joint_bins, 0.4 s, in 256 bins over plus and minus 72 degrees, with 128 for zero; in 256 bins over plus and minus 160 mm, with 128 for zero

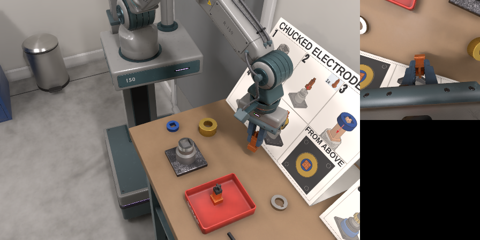R joints -11 43 10 76 -8 60 -98, 646 178 69, 1 0 -100, -86 -50 -1, 16. Torso joints 529. Base. Camera 1122 -184 712, -67 22 -71, 31 95 -1

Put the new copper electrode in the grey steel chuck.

136 116 126 134 132 134 131 16 128 128 128 128
